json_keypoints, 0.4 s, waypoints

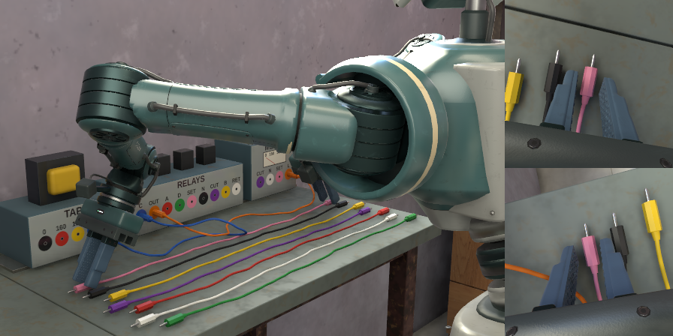R 491 -281 801, 0 -49 -87, -100 1 0, 23. L 489 358 801, 0 51 -86, 100 0 0, 23. Base. Camera -443 943 1253, 67 -70 -24, -72 -69 0
{"right": {"points": [491.4, -222.2, 905.0, 512.5, -281.4, 800.5, 469.2, -281.1, 800.6]}, "left": {"points": [488.6, 297.0, 904.8, 510.5, 357.7, 801.3, 467.3, 357.7, 801.3]}, "base": [0.0, 0.0, 0.000]}

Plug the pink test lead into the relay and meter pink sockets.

{"right": {"points": [491.2, -225.2, 900.1, 512.4, -284.3, 795.6, 469.2, -283.9, 795.5]}, "left": {"points": [488.4, 300.1, 899.6, 510.5, 360.7, 796.2, 467.3, 360.8, 796.0]}, "base": [-0.1, 0.0, 0.000]}
